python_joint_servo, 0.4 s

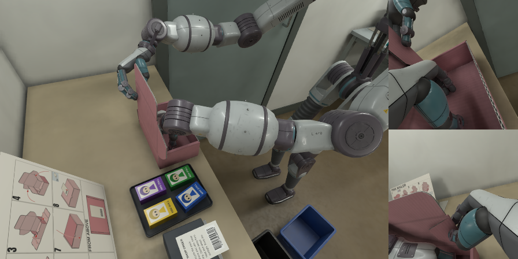R joints 51 16 -20 66 69 -56 17, 875 -59 970, -8 81 -58, 100 8 -3, 0, tips 21 51 150, 30 70 153, 6 73 153. L joints 57 16 -42 60 66 -65 -49, 808 42 823, 1 0 -100, -38 92 0, 60, tips 21 -16 153, 29 -95 155, 6 -97 154. Torso joints 551. Base. Camera 892 565 1474, -24 -62 -75, -96 28 7
right.servo_j([0.896, 0.271, -0.344, 1.144, 1.202, -0.985, 0.293])
right.gripper.move(0.000)
right.move_thumb(0.021, 0.051, 0.150)
right.move_index(0.030, 0.070, 0.153)
right.move_middle(0.006, 0.073, 0.153)
left.servo_j([0.999, 0.286, -0.738, 1.052, 1.152, -1.127, -0.848])
left.gripper.move(0.060)
left.move_thumb(0.021, -0.016, 0.153)
left.move_index(0.029, -0.095, 0.155)
left.move_middle(0.006, -0.097, 0.154)
torso.move(0.551)
base.move(0.000, 0.000, 0.000)

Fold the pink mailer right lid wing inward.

right.servo_j([0.900, 0.276, -0.344, 1.145, 1.201, -0.991, 0.295])
right.move_index(0.029, 0.070, 0.153)
right.move_middle(0.006, 0.073, 0.152)
left.servo_j([0.993, 0.282, -0.735, 1.039, 1.156, -1.110, -0.866])
left.gripper.move(0.058)
left.move_thumb(0.022, -0.019, 0.153)
left.move_index(0.030, -0.097, 0.155)
torso.move(0.550)
